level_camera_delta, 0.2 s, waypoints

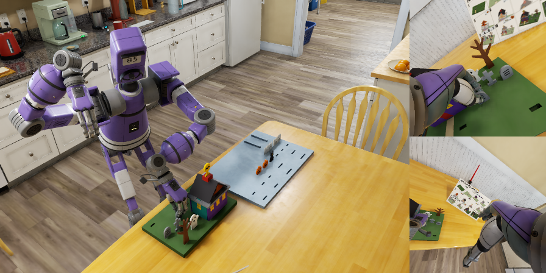R -416 615 1025, 0 100 0, 43 0 -90, 96, tips 15 -12 123, 21 106 124, 4 106 125, -13 107 122. L -164 1054 1036, 3 100 -7, -77 7 64, 2, tips 15 -39 125, 23 -56 125, 6 -56 125, -10 -43 56. Base. Camera 1111, -3 55 83, 100 5 0

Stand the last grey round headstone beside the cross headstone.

R500500500 L500498500500500500502t500501500i500499500m500499500r500501501 B500500500
